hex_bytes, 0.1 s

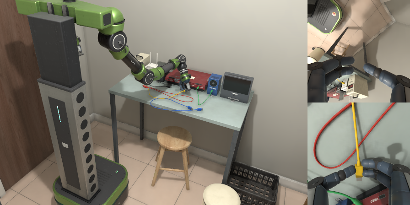R 258 980 1714, 9 100 -2, -44 6 90, 10, tips 0 -13 128, 12 14 130, -12 13 131. L -549 802 1959, 30 95 6, -20 0 98, 18, tips 0 18 129, 12 -17 130, -12 -17 130. Base. Camera 1003, 1 53 85, 100 -2 0

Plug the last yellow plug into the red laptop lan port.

8037FB7EC800800800FFF800800800800800800800800800800800800800800800DB9800800800800800800800800800800800800
